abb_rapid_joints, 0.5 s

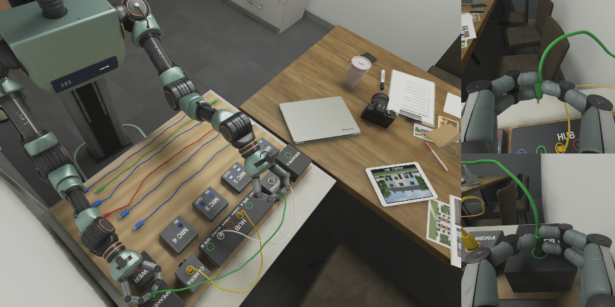R joints 37 -1 61 28 -19 62, 836 -195 99, 98 16 -15, 16 -99 0, 4, tips 0 -11 130, 12 9 131, -12 12 131. L joints 59 -2 60 -3 -54 91, 864 221 239, 90 0 -43, 0 -100 0, 4, tips 0 12 130, 12 -7 131, -12 -9 131. Torso joints 558. Base. Camera 1004 -155 1006, -37 39 -84, 63 77 8
T_ROB_R: MoveAbsJ [37.3,-0.7,60.9,27.6,-18.7,61.6], vmax, fine, tool0;
T_ROB_R: g_MoveTo 4.1;
T_ROB_R: Set_thumb [0.0,-10.6,129.8];
T_ROB_R: Set_index [11.5,9.1,130.9];
T_ROB_R: Set_middle [-11.5,12.1,131.0];
T_ROB_L: MoveAbsJ [58.6,-2.1,60.2,-2.8,-54.3,91.2], vmax, fine, tool0;
T_ROB_L: g_MoveTo 3.6;
T_ROB_L: Set_thumb [0.0,12.4,129.9];
T_ROB_L: Set_index [11.5,-7.2,131.1];
T_ROB_L: Set_middle [-11.5,-9.3,131.4];
Set_torso [558.2];
Set_base [0.0,0.0,0.0];

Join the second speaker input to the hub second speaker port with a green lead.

T_ROB_R: MoveAbsJ [37.5,-0.7,57.0,28.8,-17.4,59.8], vmax, fine, tool0;
T_ROB_R: g_MoveTo 0.0;
T_ROB_R: Set_thumb [0.0,7.5,115.7];
T_ROB_R: Set_index [11.5,-5.6,121.4];
T_ROB_R: Set_middle [-11.5,-3.9,121.8];
T_ROB_L: MoveAbsJ [59.1,-2.1,58.9,-2.9,-53.7,91.3], vmax, fine, tool0;
T_ROB_L: g_MoveTo 0.3;
T_ROB_L: Set_thumb [0.0,2.4,123.5];
T_ROB_L: Set_index [11.5,1.0,126.6];
T_ROB_L: Set_middle [-11.5,-0.4,126.1];
Set_base [-0.2,0.0,0.0];
